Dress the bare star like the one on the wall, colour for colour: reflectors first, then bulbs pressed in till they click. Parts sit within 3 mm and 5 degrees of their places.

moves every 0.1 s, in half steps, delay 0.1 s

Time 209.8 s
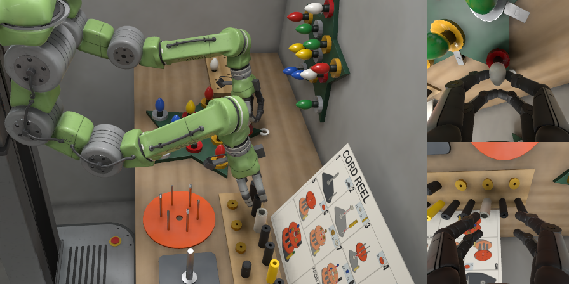C541 R542727462534594505487500599061t518462647i518538647m482538647r482462646e451702463 L547742547530594484547500588020t518517644i518481644m482496641r482504640e451693561

Lt501466481i500547470m500533475r500467475
L496496501t500488495i500519493m500513493r500487493
L496498501t500501500i500500501m500500501r500500501
Li500499500m500499500r500501500
Lt500501499i500499499m500499499r500501499
Lt500501499i500498499m500499499r500501499
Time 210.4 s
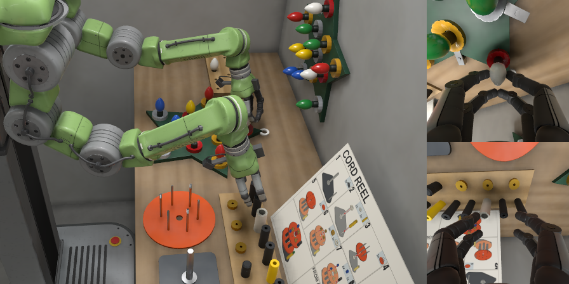C541 R541727462534594505487500599061t518462647i518538647m482538647r482462646e451702463 L546741547530594484547500588025t518520645i518479646m482494642r482507642e451693561

L497494503t500505500i500495500m500493501r500507501
L493472511t500514501i500487501m500481504r500519504
L488448524t500512501m500479504r500521504
L479444555t500507502i500493501m500483504r500517504
L470452583t500501501i500499501m500490502r500510502
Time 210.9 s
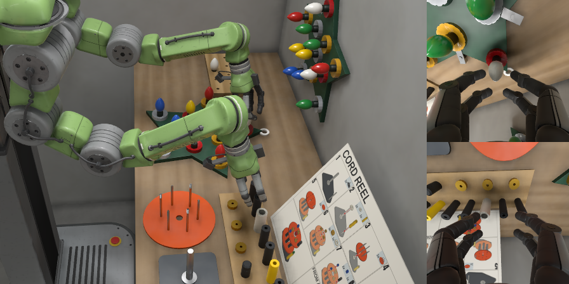C541 R542727462534594505487500599061t518462647i518538647m482538647r482462646e451702463 L546738548530594484547500588042t518529645i518471646m482483644r482517644e450692562

L464472602m500495501
L461488608
L460498610i500501500r500502500
L460500610m500499500
L463500608
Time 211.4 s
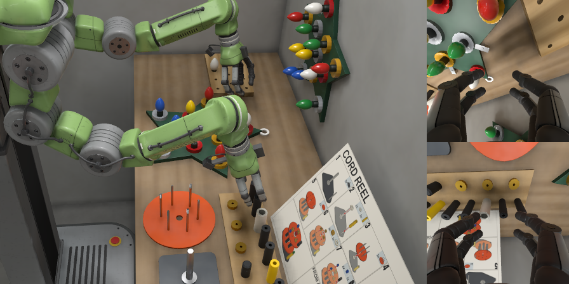C541 R541727462534594505487500599061t518462647i518538647m482538647r482462646e451702463 L537730574530594484548500588049t518532647i518468647m482469647r482531646e445691569

L461502608
L461502608
L461502608
L461502608
L461502608
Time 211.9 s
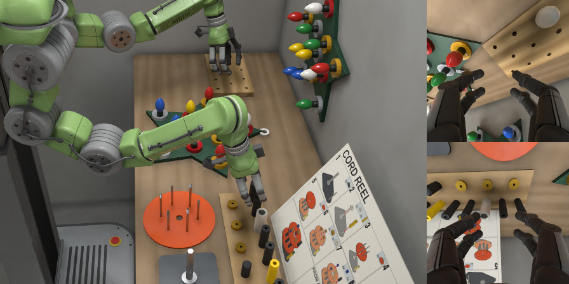C541 R541727462534594505487500599061t518462647i518538647m482538647r482462646e451702463 L527730602530594483548500588049t518532647i518468647m482468647r482532646e442690578

L463504604
L468508593
L484516558
L501524521
L506520499
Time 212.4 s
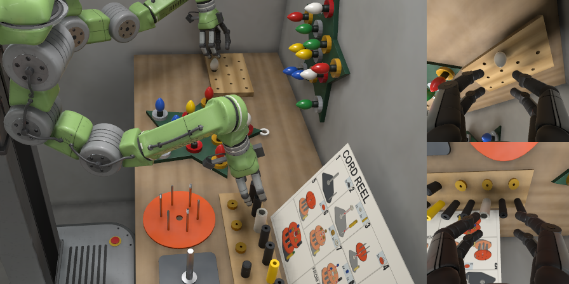C541 R541727462534594505487500599061t518462647i518538647m482538647r482462646e451702463 L520733626530594483548500588049t518532647i518468647m482468647r482532646e443689588

hold
L499498498
hold
hold
hold
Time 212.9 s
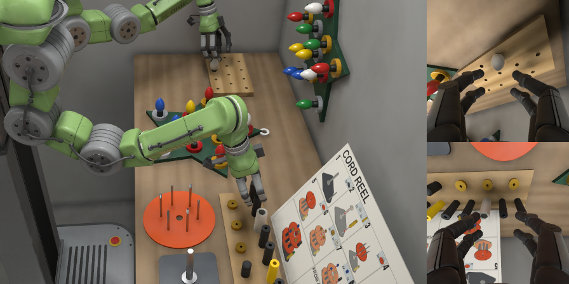C541 R541727462534594505487500599061t518462647i518538647m482538647r482462646e451702463 L521735626530594484548500588049t518532647i518468647m482468647r482532646e443690588

hold
hold
L499498498
L499498496
hold
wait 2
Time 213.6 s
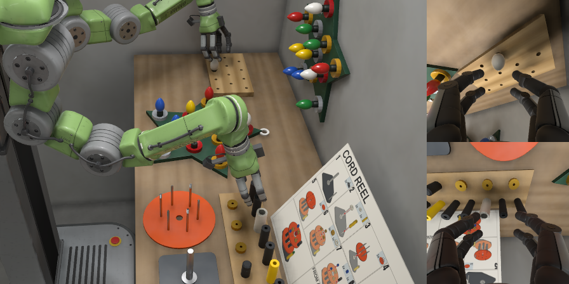C541 R541727462534594505487500599061t518462647i518538647m482538647r482462646e451702463 L521735626530594484548500588049t518532647i518468647m482468647r482532646e443690588

L499524498t501495500i500506500m500505500r500495500
L499548496t501489500i500512500m500511500r500489500
L499550496t500488500i500513500m500512500r500488500
L498532500t500489500i500507500m500511500r500489500
L498516500t500495500i500506500m500505500r500495500
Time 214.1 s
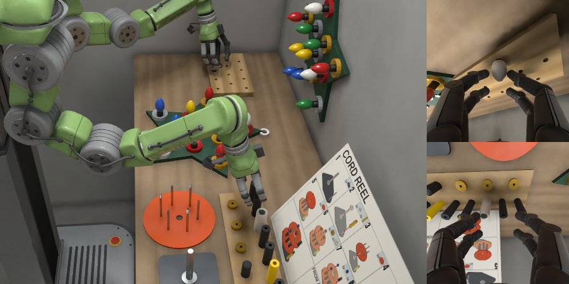C541 R541727462534594505487500599061t518462647i518538647m482538647r482463646e451702463 L521743626530594484548500588027t519521647i518479647m482478647r482522646e443693588

Lt500499500i500502499m500501500r500499500
Lt500497499i500508498m500504499r500497499
Lt500493497i500512496m500509497r500492497
L498496500t500490496i500515495m500512495r500488496
L498490500
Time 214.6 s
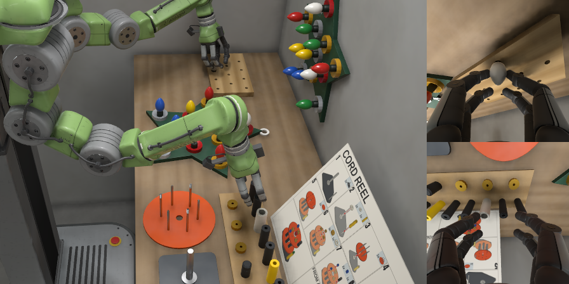C541 R541727462534594505487500599061t518462647i518538647m482538647r482462646e451702463 L521745626530594484548500588024t518520647i518480647m482487645r482515645e442694587

L498482500t500489497i500515495m500506498r500494498
L498478500
L498474500m500501500
L499470498
L499464498
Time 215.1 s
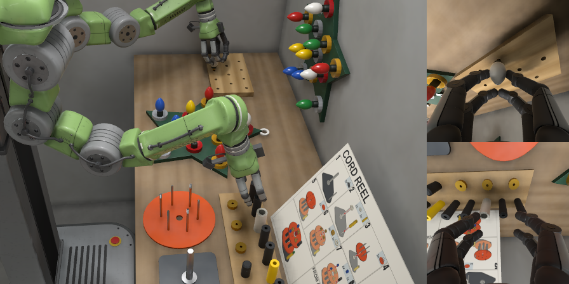C541 R541727462534594505487500599061t518462647i518538647m482538647r482462646e451702463 L521740626530594484547500588023t518519647i518480647m482493642r482508643e443693588

L497458495
L498440483
L499428461
L498436430
L495456405
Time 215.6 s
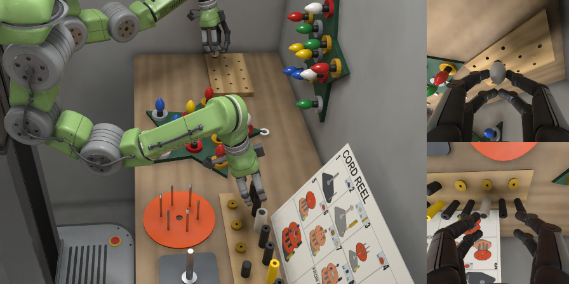C541 R541727462534594504487500599061t518462647i518538647m482538647r482462646e451702463 L521726621530594484547499588023t518519647i518480647m482493642r482508643e442688586

L495476388
L498488385
L498496385
L498500385
L496500384
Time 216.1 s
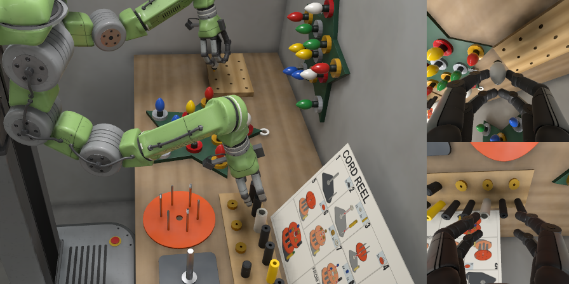C541 R541727462534594505487500599061t518462647i518538647m482538647r482462646e451702463 L520722596530594485547499588023t518519647i518480647m482493642r482508643e435688574

L496500386
L489498387
L483498387
L476498390
L472498391
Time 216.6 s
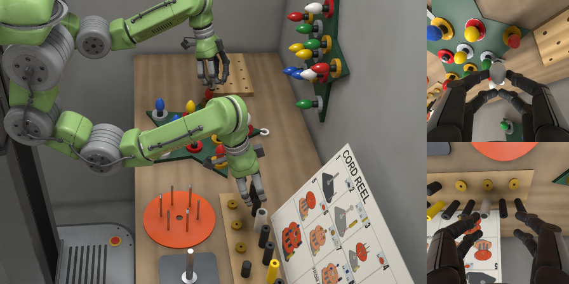C541 R541727462534594505487500599061t518462647i518538647m482538647r482463646e451702463 L518722563530594485547499588023t518519647i518480647m482493642r482508643e428689565

L468500392
L466502391
L465508393
L468520398
L472546416
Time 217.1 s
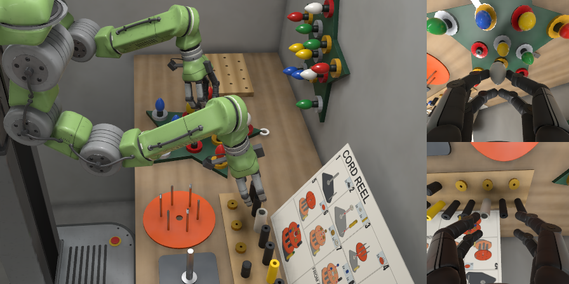C541 R541727462534594505487500599061t518462647i518538647m482538647r482463646e451702463 L510723536530594485547499588023t518519647i518480647m482493642r482508643e421690561

L478562437
L487560466
L494544488
L498524500
L498508501
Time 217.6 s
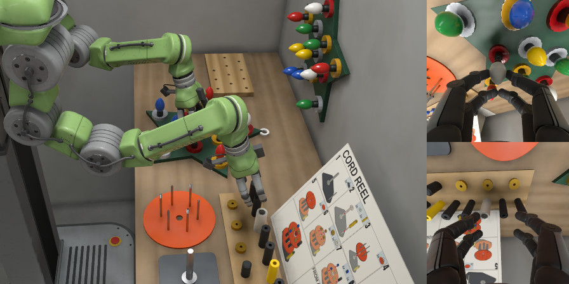C541 R541727462534594505487500599061t518462647i518538647m482538647r482462646e451702463 L507736524530594484547500588023t518519647i518480647m482493642r482508643e418694561

L498500501
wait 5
L498500501
hold
hold
L498498501
hold
hold
L500506500
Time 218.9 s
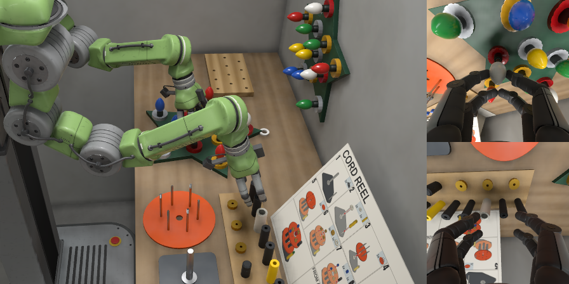C541 R541727462534594505487500599061t518462647i518538647m482538647r482462646e451702463 L507736525530594484548500588023t518519647i518480647m482493642r482508643e417695561

L502512500
L500520500
L500520502
L498514501
L498504501
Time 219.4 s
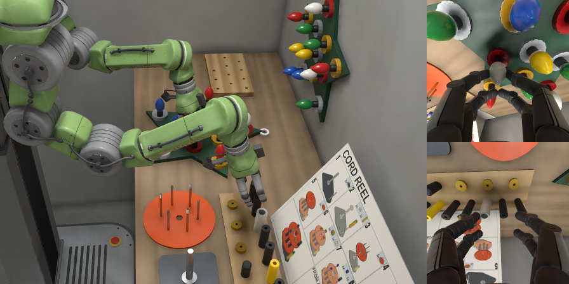C541 R541727462534594505487500599061t518462647i518538647m482538647r482462646e451702463 L507740525530594484548500588023t518519647i518480647m482493642r482508643e417696561

hold
hold
L498512500t500479490i500530486m500515492r500484492
L498522500t500465479i500548469m500533476r500467476
L496530501t500456469i500557452m500541462r500458462
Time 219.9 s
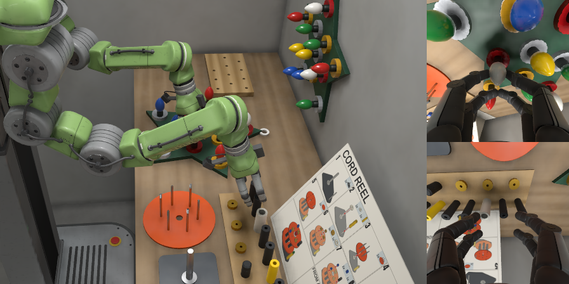C541 R541727462534594505487500599061t518462647i518538647m482538647r482462646e451702463 L507741525530594484547500588022t518518647i518481647m482494642r482507642e417697561

L496536501t500457469i500557452
L495536503i500558451m500540463
Lr500459463
L495524503t501458471
L495514503
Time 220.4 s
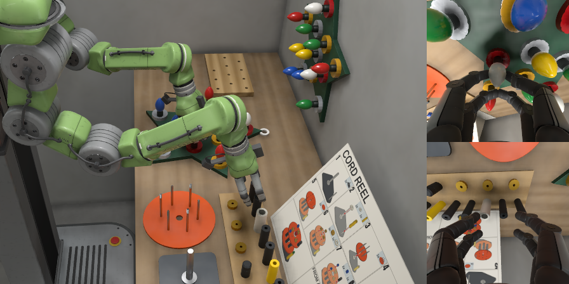C541 R541726462534594505487500599061t518462647i518538647m482538647r482462646e451702463 L508742524531594484547500588020t517517644i518481645m482496640r482505641e418697561

L495512503
hold
hold
hold
L495502503
